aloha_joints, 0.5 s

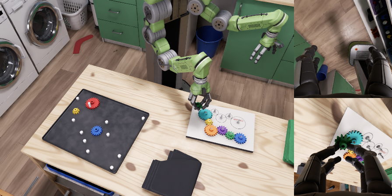R joints -1 -12 54 90 99 165 31, 495 -212 109, 24 -9 -97, 31 95 -1, 16, tips 18 -15 147, 18 17 147, -18 13 145, -18 -13 145. L joints 26 -35 92 61 71 -161 135, 397 350 97, 0 0 -100, 0 -100 0, 126, tips 18 74 147, 18 -74 147, -18 -74 147, -18 74 147. Torso joints 634. Base. Camera 1037 -808 1148, -55 30 -78, 52 85 -4
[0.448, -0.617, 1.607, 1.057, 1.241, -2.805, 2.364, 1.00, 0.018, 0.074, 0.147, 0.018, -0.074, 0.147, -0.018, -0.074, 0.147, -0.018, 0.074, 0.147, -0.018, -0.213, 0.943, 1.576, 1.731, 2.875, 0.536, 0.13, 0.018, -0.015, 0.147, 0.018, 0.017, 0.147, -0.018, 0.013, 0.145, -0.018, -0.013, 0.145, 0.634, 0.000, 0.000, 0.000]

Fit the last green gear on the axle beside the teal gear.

[0.449, -0.619, 1.608, 1.058, 1.242, -2.805, 2.364, 1.00, 0.018, 0.074, 0.147, 0.018, -0.074, 0.147, -0.018, -0.074, 0.147, -0.018, 0.074, 0.147, -0.187, 0.026, 0.707, 1.550, 1.831, 2.775, 0.644, 0.01, 0.018, -0.012, 0.146, 0.018, 0.011, 0.144, -0.018, 0.013, 0.145, -0.018, -0.013, 0.145, 0.634, 0.000, 0.000, 0.000]
